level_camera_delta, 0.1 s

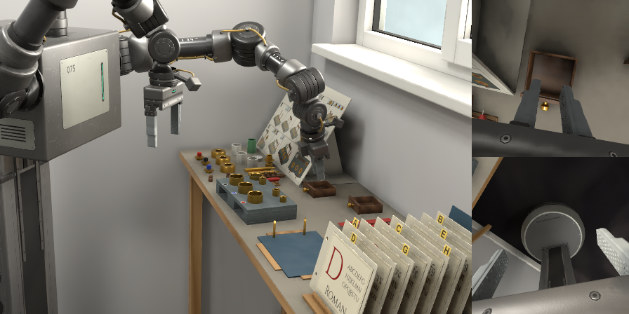R -155 438 1537, 0 100 0, -35 0 -94, 110. L 254 633 1868, 21 94 26, 25 20 -95, 25. Base. Camera 701, 1 30 95, 100 -3 0

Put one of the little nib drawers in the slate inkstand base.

R500500500 L482494498498494514500 B500500500
